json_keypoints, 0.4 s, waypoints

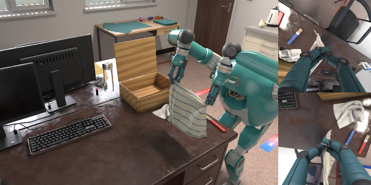R 553 -119 299, 24 0 -97, -97 -1 -24, 0, tips 0 -5 146, 12 1 145, -12 5 148. L 553 119 303, 25 -4 -97, 85 49 20, 0, tips 0 -7 141, 12 3 143, -12 -4 147. Base. Camera 1248 599 810, -48 -72 -51, -83 55 1
{"right": {"points": [524.2, -118.9, 415.6, 563.1, -118.6, 301.6, 543.7, -118.8, 296.8], "thumb": [0.0, -4.8, 145.6], "index": [11.5, 1.4, 145.5], "middle": [-11.5, 4.7, 148.1]}, "left": {"points": [522.9, 124.3, 418.7, 561.0, 124.2, 304.5, 544.0, 114.4, 300.6], "thumb": [0.0, -6.8, 141.0], "index": [11.5, 3.4, 143.4], "middle": [-11.5, -4.2, 146.9]}, "base": [0.0, 0.0, 0.000]}

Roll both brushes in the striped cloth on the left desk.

{"right": {"points": [522.5, -118.7, 416.1, 561.3, -118.5, 302.1, 541.9, -118.7, 297.3], "thumb": [0.0, 11.1, 136.7], "index": [11.5, -8.8, 140.5], "middle": [-11.5, -10.9, 140.1]}, "left": {"points": [520.7, 124.3, 419.2, 558.7, 124.2, 304.9, 541.7, 114.4, 301.0], "thumb": [0.0, -25.4, 127.3], "index": [11.5, 18.4, 134.2], "middle": [-11.5, 18.5, 133.4]}, "base": [1.7, 0.0, 0.000]}
